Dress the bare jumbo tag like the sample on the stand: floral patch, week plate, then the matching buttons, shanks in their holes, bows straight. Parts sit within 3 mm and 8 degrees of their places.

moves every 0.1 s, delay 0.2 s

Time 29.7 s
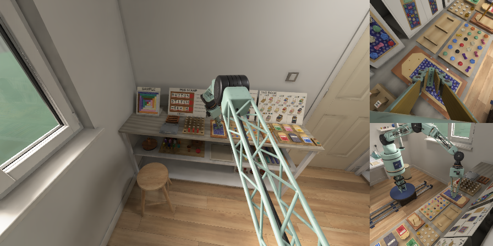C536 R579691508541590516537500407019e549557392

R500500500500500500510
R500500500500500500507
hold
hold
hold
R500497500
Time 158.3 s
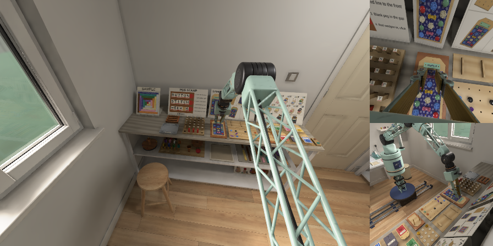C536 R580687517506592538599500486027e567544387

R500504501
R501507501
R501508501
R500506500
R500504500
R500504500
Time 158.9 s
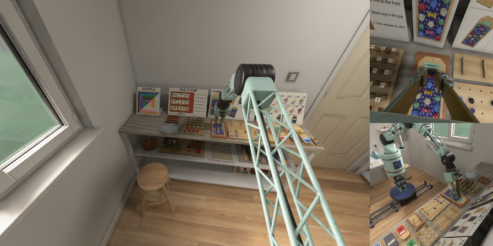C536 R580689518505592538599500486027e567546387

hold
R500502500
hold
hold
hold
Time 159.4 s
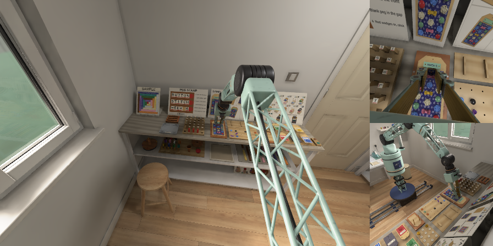C536 R580690518506592538599500486027e567546388

hold
hold
hold
hold
hold
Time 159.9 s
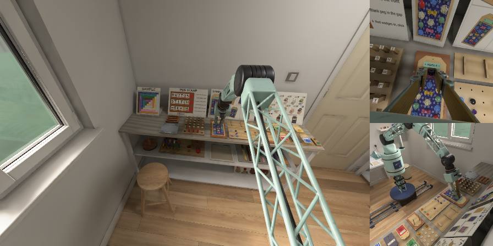C536 R580690518505592538599500486027e567546388

R500501500500500500510
R500501500500500500505
hold
hold
R500499500
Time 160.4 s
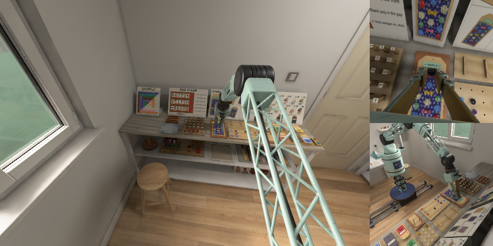C536 R580691518505592538599500486030e567546388

R500496500
R500494500
R500492500
R502492499500500500491
R507493497
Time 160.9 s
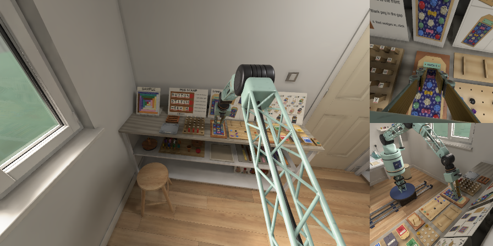C536 R580690518505592538599500486033e567546387

R513495494
R524497489
R535498484
R544498479
R547500477
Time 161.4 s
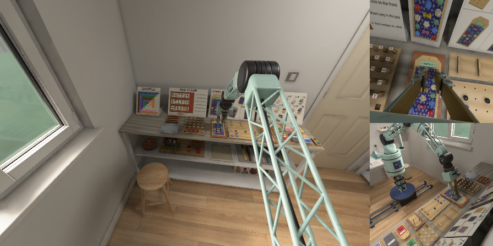C536 R585686515506592539599500486024e571541385

R549500476
R550499477
R549500477
R549501477
R550500477
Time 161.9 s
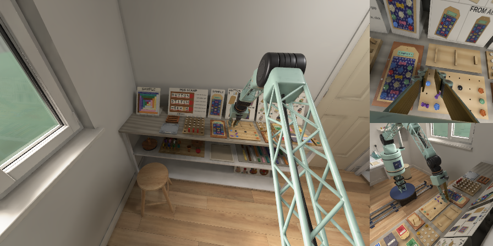C536 R610686503505592539599500486024e586534380

R550500476
R549500476
R548500477
R544502480
R537503482
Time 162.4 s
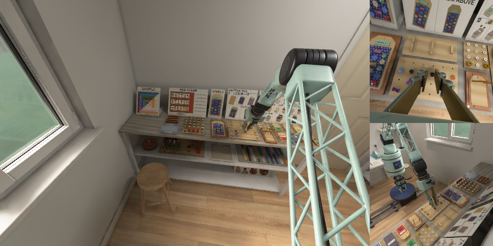C536 R637686490505592539599500487024e603531373

R526504487
R516504492
R508503496
hold
R500500500
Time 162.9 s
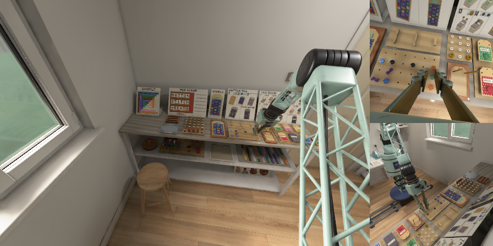C536 R654687482505592539599501487024e614531369

hold
R500501500
R500503500
R500507500
R500508500
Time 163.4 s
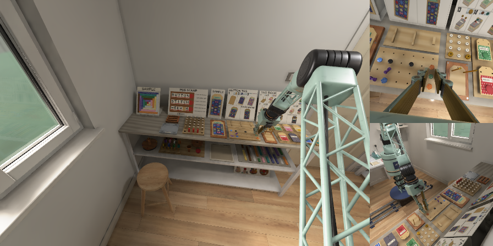C536 R655688482505592539599500486024e614531369

R500507500
R500504500
R500503500
hold
R500500500500500500491
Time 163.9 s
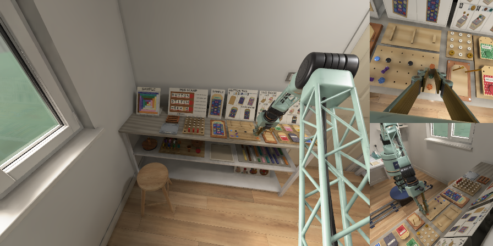C536 R655691482505592538599500486024e615533370

hold
hold
hold
hold
hold
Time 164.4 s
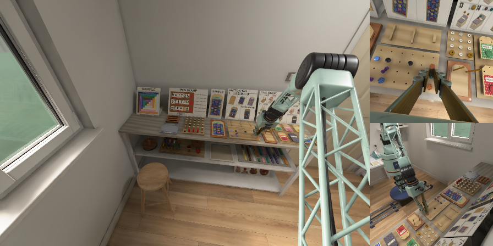C536 R655692482505592538599500486017e615533370

R500496500500501500496
R500493501
R499490501500500500500
R498491501
R493491503
R486493506
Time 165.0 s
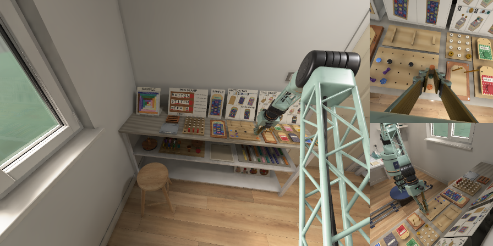C536 R654689482506592539599500485017e614532370

R476496511
R466498516
R457499520
R454500522
R452500523
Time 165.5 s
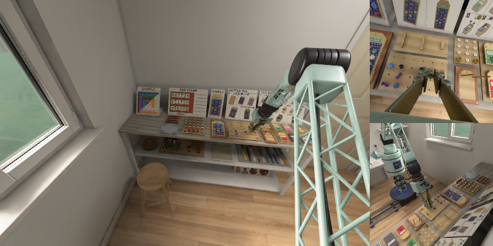C536 R642686488505592538599500486017e608530371

R452500523
R452500523
R452500523
R452500523
R452500523
